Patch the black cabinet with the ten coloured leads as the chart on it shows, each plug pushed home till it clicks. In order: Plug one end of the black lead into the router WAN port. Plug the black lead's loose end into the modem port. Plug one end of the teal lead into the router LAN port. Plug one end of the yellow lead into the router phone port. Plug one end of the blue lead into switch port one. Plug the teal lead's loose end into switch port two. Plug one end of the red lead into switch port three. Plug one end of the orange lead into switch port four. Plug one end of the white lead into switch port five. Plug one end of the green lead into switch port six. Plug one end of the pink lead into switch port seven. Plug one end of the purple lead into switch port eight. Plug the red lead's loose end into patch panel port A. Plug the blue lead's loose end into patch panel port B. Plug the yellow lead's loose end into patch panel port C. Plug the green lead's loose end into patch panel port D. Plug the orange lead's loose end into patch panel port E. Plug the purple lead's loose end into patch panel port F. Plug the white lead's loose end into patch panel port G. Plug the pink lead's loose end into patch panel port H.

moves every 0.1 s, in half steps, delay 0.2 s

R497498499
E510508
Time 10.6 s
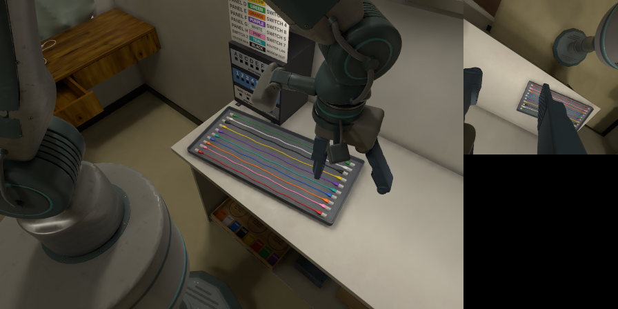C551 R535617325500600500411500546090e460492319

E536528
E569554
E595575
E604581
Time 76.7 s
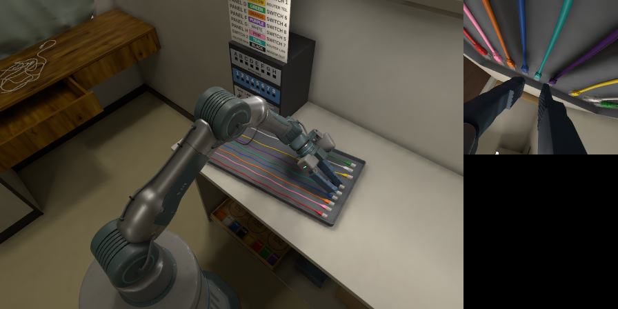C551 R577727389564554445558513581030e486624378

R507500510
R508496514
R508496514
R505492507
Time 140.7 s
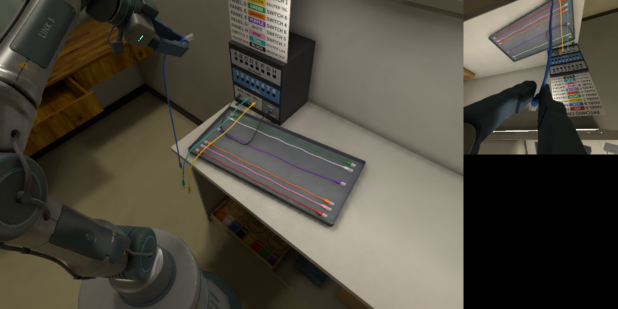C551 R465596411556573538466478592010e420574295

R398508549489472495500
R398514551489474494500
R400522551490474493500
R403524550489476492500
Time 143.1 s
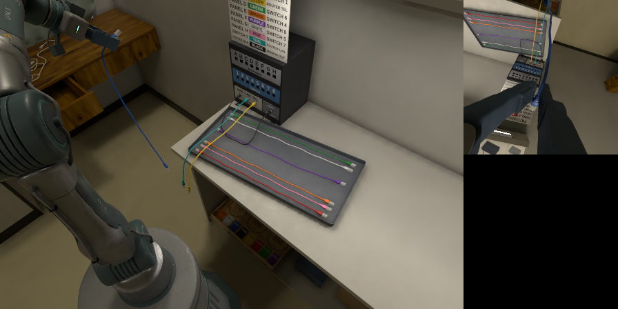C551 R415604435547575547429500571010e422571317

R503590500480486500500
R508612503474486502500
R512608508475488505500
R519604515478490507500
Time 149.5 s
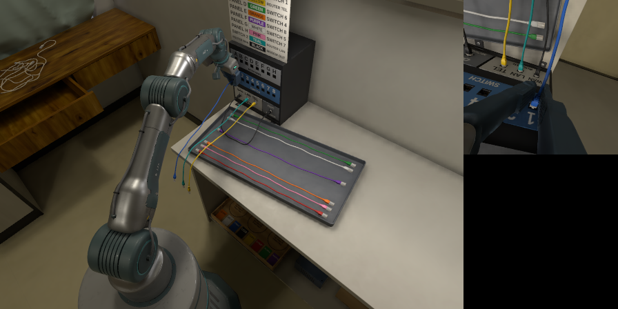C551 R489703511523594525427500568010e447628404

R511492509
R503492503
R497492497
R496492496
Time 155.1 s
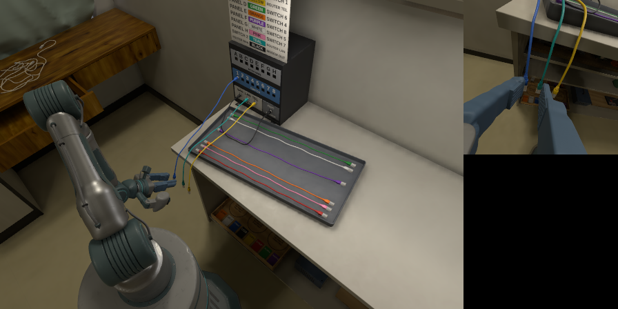C551 R422753420560560552566500425030e380619391

hold
R519510503501494498493
R536524507503490497500
R542530510501490499500
R534528513501492499500
R527522512
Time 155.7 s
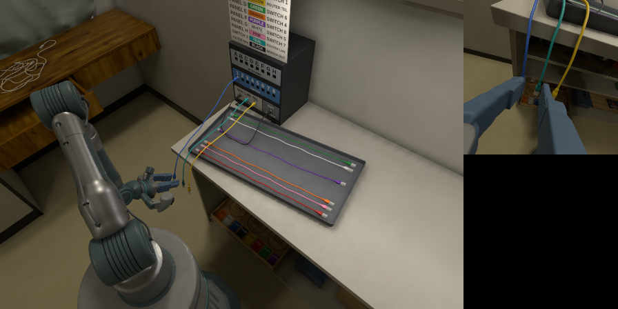C551 R426756421559559555568500427029e382622395

R521518513
R516514516
R513512516
R506506514
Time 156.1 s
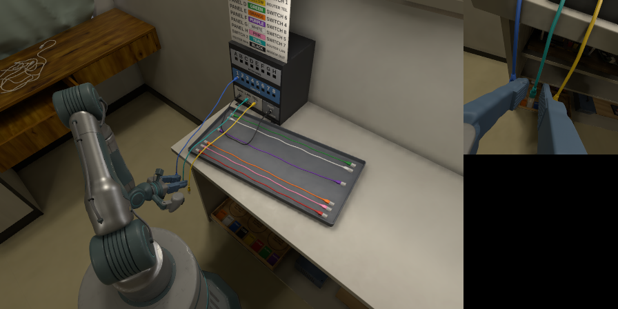C551 R432761424557559557571500429023e389629401

R497500508
R494498503
hold
hold
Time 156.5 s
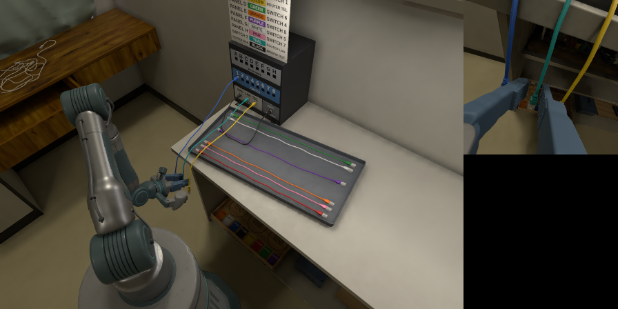C551 R433763428557559557571500429023e391631403

R500496497500500500477
hold
hold
hold
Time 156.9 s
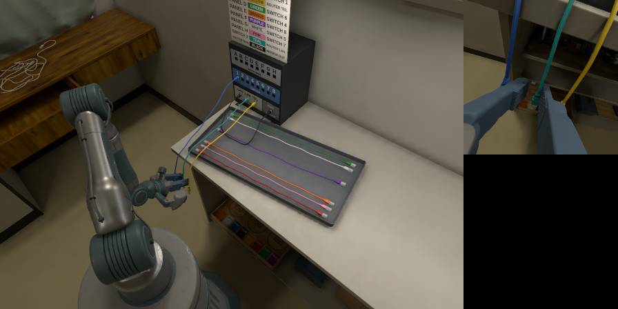C551 R433763428557559557571500429021e391631403

hold
hold
hold
hold
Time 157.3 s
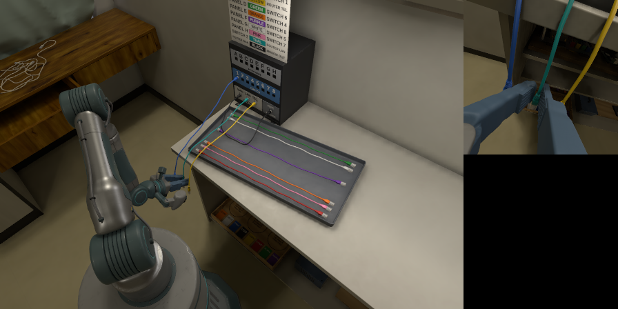C551 R433763428557559557571500429010e391631403

R500492497501504501500
R500464494513520504500
R500432492523540508500
R500420490530552511500
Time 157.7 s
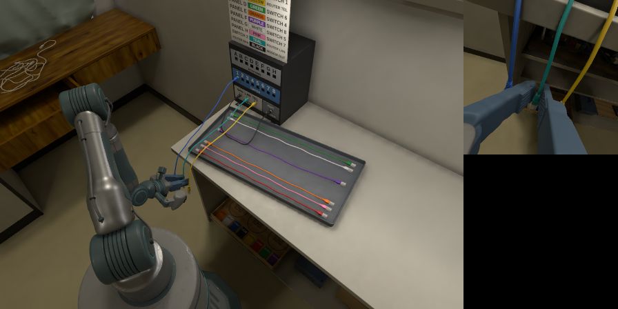C551 R433763428558559557570500429010e391630403

R500422491531554515500
R503426492530552517500
R503428494530550518500
R504430496531550519500
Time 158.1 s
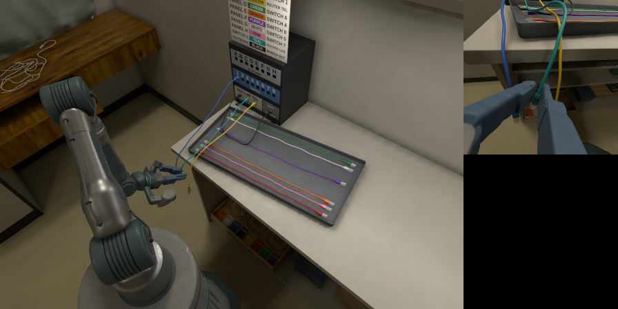C551 R433748426570554546542521412010e388618394

R506432499530550521500
R507434502531548523500
R509436505530546525500
R509436506531548525500
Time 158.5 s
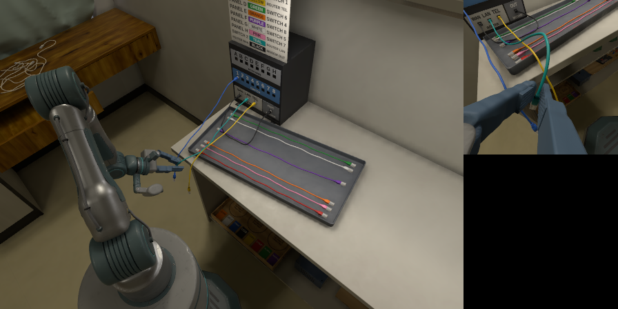C551 R433734426576557531504544410010e392604385

R509438508530548525500
R511442512529546525500
R512444513530546526500
R514446518530546527500
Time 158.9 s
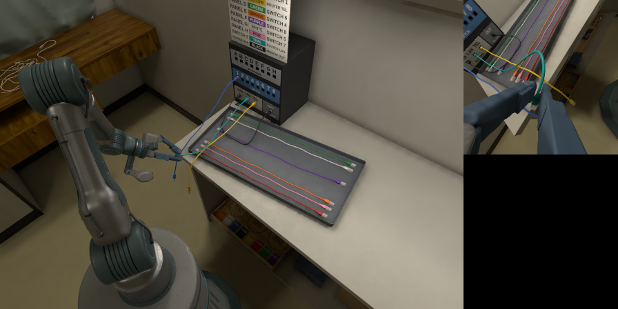C551 R435721428573565518464560428010e401593375

R515444521530546528500
R521444530531546527500
R526442536531546525500
R531444543530544526500
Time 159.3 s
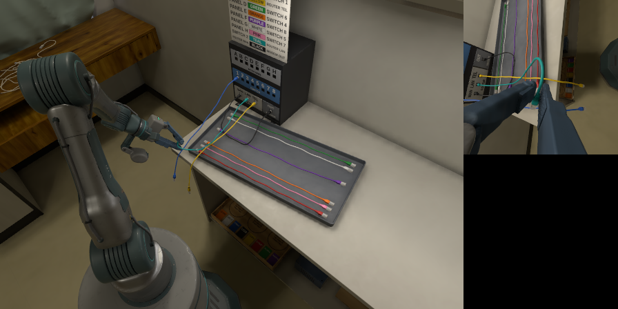C551 R438709432564576510432562460010e410586366

R536444549531544527500
R542446558533546527500
R547452566533546526500
R551466574529544527500
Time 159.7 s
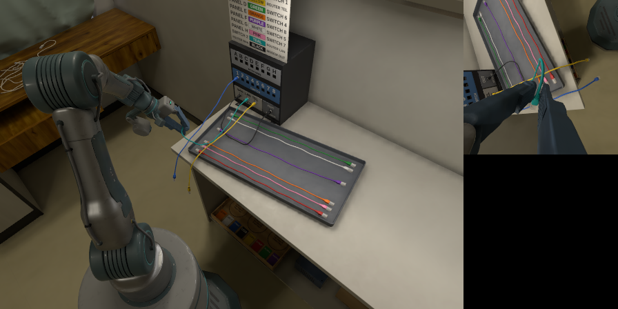C551 R444698442550586508414551499010e418582361

R558482581528542526500
R562494586526538523500
R563502586523534518500
R562506586520528515500
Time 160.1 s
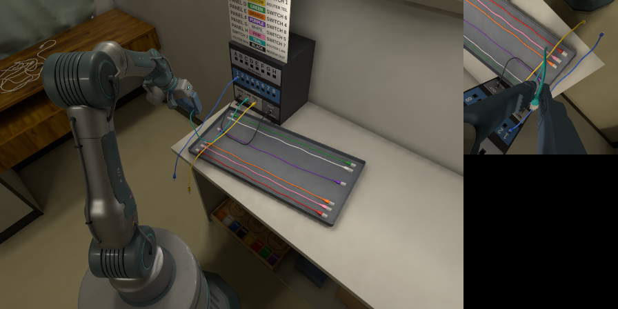C551 R455691458536593513412529538010e426584365

R562508587518522513500
R564510585518518510500
R565514584519516506500
R562520578518514504500
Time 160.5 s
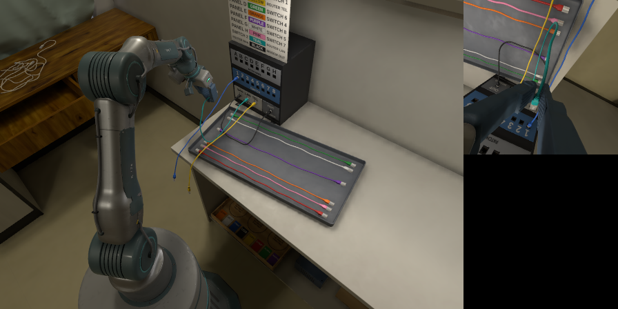C551 R469692477527594519421511560010e434593377

R557526572514510501500
R544532552
R529534531
R514522512
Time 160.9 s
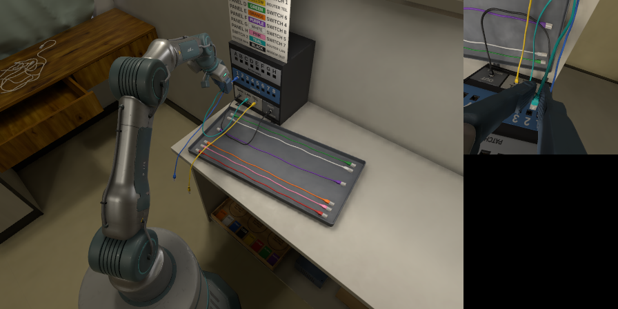C551 R483697494526593527427500569010e442605389

R506506503
R499498499500500500500
hold
hold
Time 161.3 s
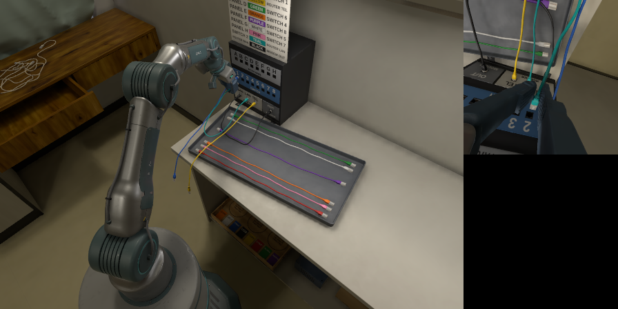C551 R487702498526592528427500569010e444610393

hold
R511496509500502503500
R522496518498502504500
R522498517499502504500
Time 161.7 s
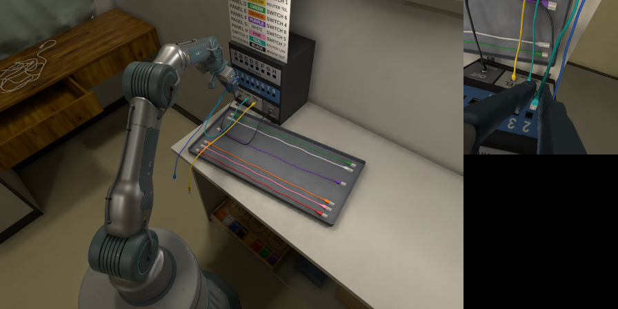C551 R487702498526593527428500569010e444611393

R515496513
R510494507
R508496506
R507498504
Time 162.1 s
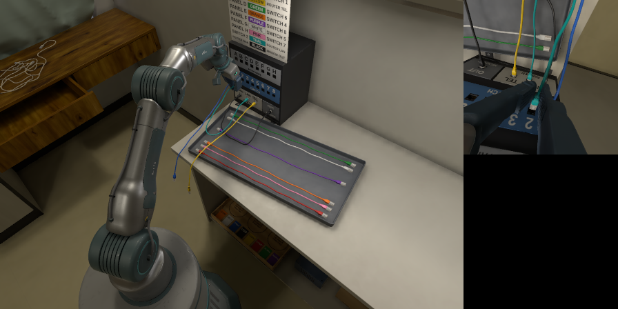C551 R491702502524594526429499570010e447616397

R506498503
R506496503
R506496503
R504496501
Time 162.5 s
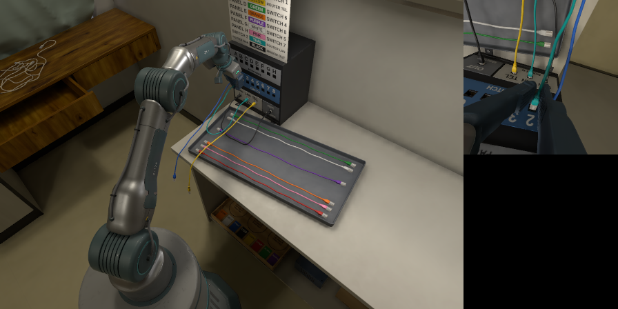C551 R492702504524593526429499570010e448618398

hold
hold
R507494504
R510494507
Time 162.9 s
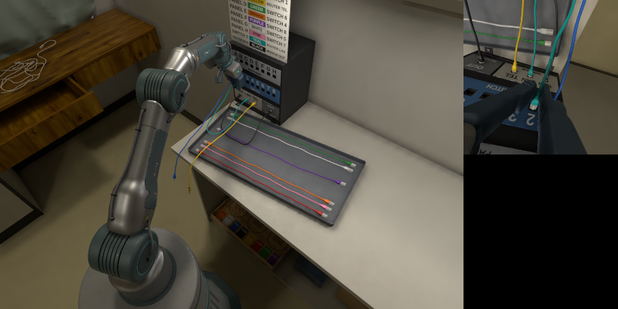C551 R493702504524593526429499570010e448619398

R513494510
R514494511
R514494511
hold
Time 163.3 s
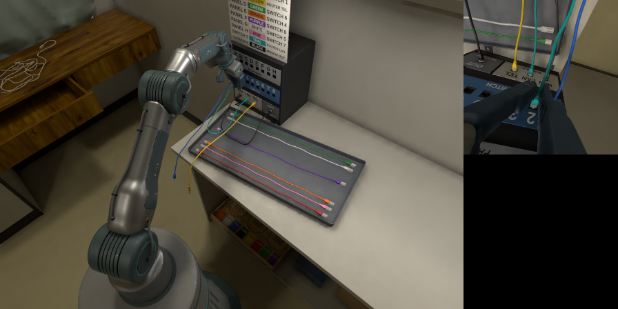C551 R494702505524594525429499570010e449622399

hold
R510494507
R513494510
hold
hold
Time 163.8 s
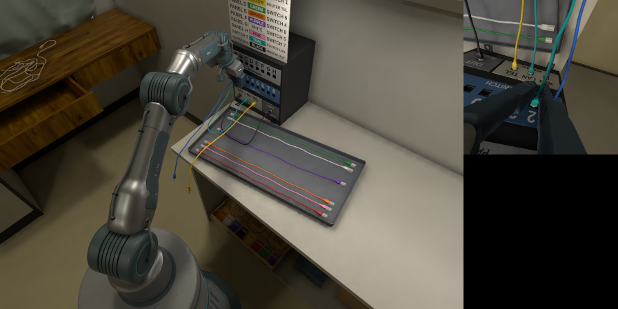C551 R494702506524594525429499570010e449623400

R506494503
R500494497
R499494496
hold
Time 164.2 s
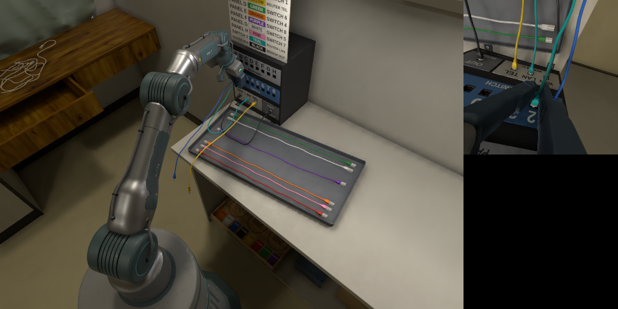C551 R494702506524594526429499570010e450624400

hold
R500494494501500499510
R500494494501500499506
hold
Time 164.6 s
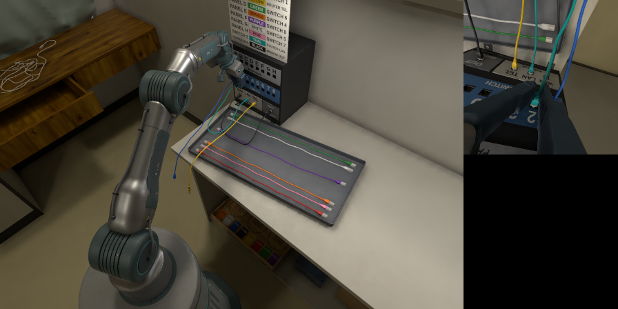C551 R494702506524593526428499570010e449622400

hold
R499492496
R496484496
R492472491
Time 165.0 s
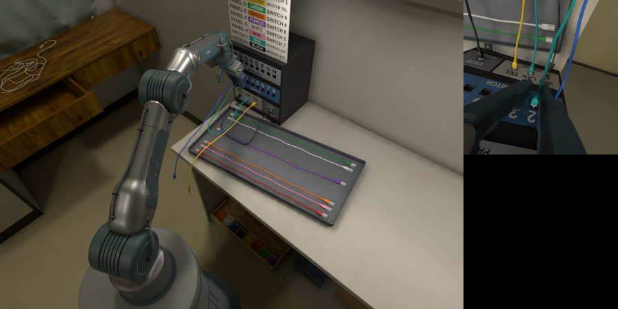C551 R494702506524593527428499570016e449621399

R486452486
R485438476
R493438442496504501500
R506452407491510503500
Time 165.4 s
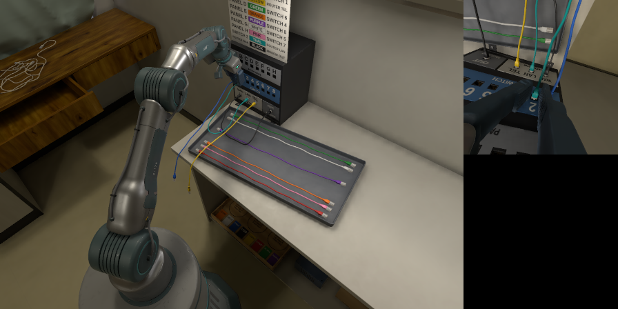C551 R492695504525593527428499570016e448618397

R523466387489514503500
R530478382487516502500
R539488381489520500500
R540492381487522499500
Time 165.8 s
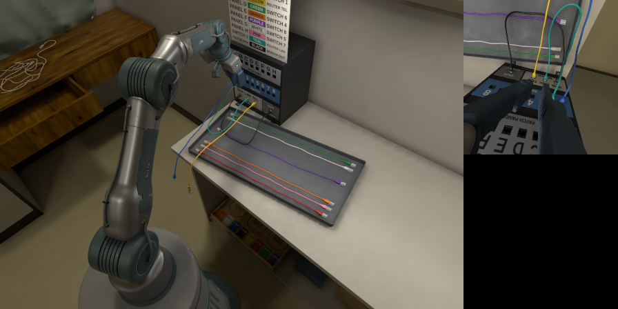C551 R494686485525595520434502575016e446604386

R543498381487524497500
R547504382488528496500
R548510382487530494500
R551512383488530492500
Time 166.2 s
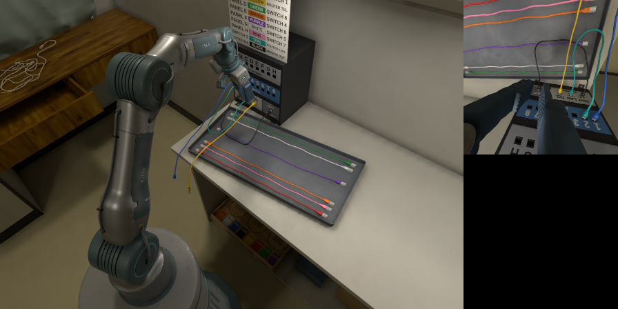C551 R503685461528596508447509584016e447593374

R551516386487532490500
R552518385488534489500
R552522388488534488500
R556522388489536485500
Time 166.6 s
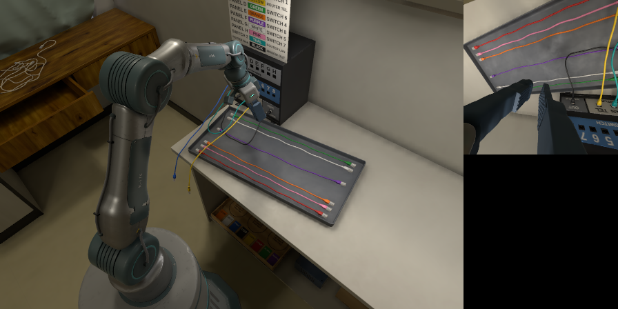C551 R513688437534594494468518593016e449588365

R557524390488536484500
R557528393490536481500
R558530393492536478500
R557532395491536475500
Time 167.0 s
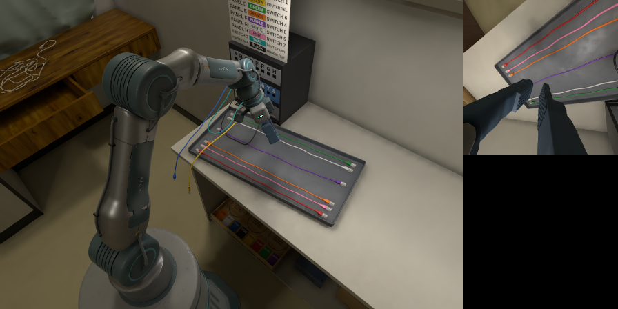C551 R525693414539589477494527596016e452587361

R558534400492536473500
R558534407495534472500
R555534416497530470500
R553532425499526468500
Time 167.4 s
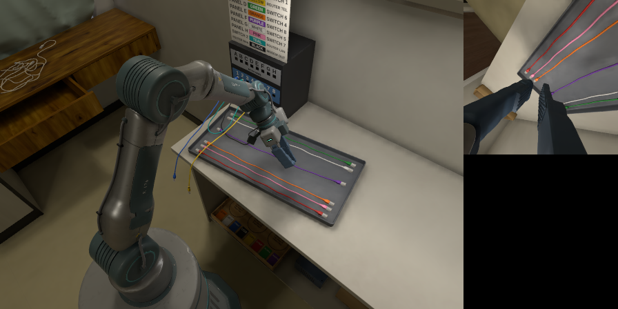C551 R537701393546580462524530592016e458588360

R549532436501522467500
R546532444503520467500
R541534452504516468500
R539536458507514470500
